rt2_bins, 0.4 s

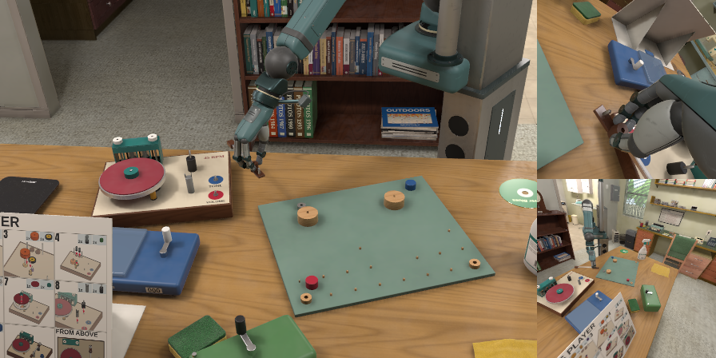R 111 706 129, 0 0 -100, 10 100 0, 11, tips 15 34 124, 24 59 125, 7 61 126. Base. Camera -800 1522 924, 60 -56 -57, -72 -70 -6

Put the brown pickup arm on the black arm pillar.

0 137 130 130 128 128 124 255 128 128 128 128 128 128 128 127 127 128 128 128
